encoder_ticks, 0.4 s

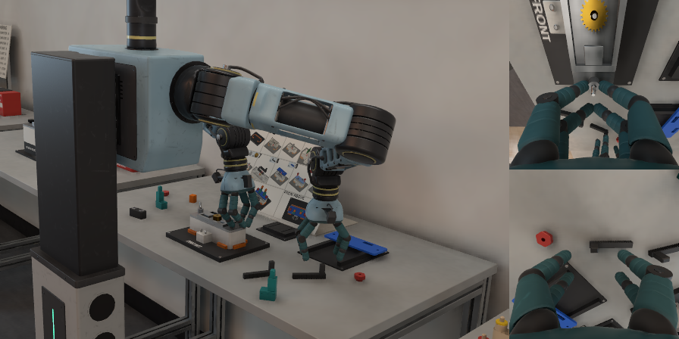R joints 75 60 -104 115 -109 69 96, 393 -233 877, 0 0 -100, -80 60 0, 63, tips 19 -39 131, 19 40 131, -19 40 131, -19 -40 131. L joints 80 24 -108 114 -109 64 95, 334 -10 901, 0 -18 -98, 100 1 0, 11, tips 19 13 131, 19 -14 131, -19 -7 129, -19 6 129. Torso joints 772. Base. Camera -663 -1141 1422, 66 71 -25, 74 -67 4
2900,2730,868,3354,804,2838,3143,63,19,-39,131,19,40,131,-19,40,131,-19,-40,131,2959,2319,820,3347,809,2773,3128,11,19,13,131,19,-14,131,-19,-7,129,-19,6,129,772,0,0,2048

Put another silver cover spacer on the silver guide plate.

2865,2709,857,3317,777,2803,3149,41,19,-27,131,19,26,130,-19,26,130,-19,-25,130,2959,2321,819,3350,807,2773,3130,0,19,9,129,19,-8,129,-19,-5,129,-19,5,129,772,0,0,2048
